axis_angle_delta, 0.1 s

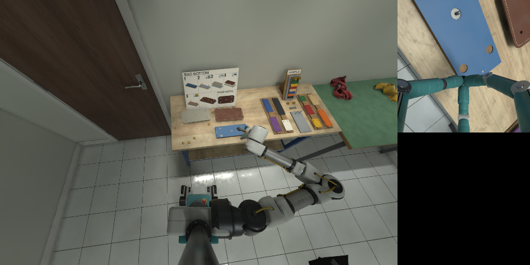R 542 -342 911, 44 -12 -89, 54 -75 37, 1, tips 0 -7 199, 6 3 199, -6 3 200. Base. Camera 124 -9 1780, 44 1 -90, 1 -100 -1

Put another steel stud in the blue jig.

position: 1.3 -0.2 -1.3; rotation: 0.76 0.63 0.14 3.7; gripper: 0.0; thumb: 0.0 0.3 -0.1; index: -0.6 -0.3 -0.2; middle: 0.6 -0.3 -0.2
base: 0.0 0.0 0.0
